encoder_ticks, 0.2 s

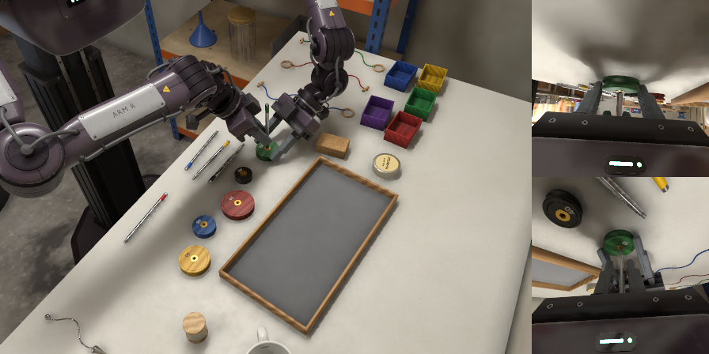R joints 56 19 -86 103 -47 -44 94, 418 126 861, 36 44 -82, -77 63 1, 20. L joints 73 48 -112 82 -39 44 20, 423 133 819, -27 -75 -60, 94 -34 0, 54. Torso joints 755. Camera 846 -446 1571, -38 52 -77, 81 59 0
2686,2261,1064,3215,1518,1545,3122,20,2876,2598,779,2985,1608,2549,2272,54,755

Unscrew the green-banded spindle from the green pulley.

2560,2141,1157,3163,1396,1242,3388,20,2876,2599,779,2985,1608,2548,2272,45,755
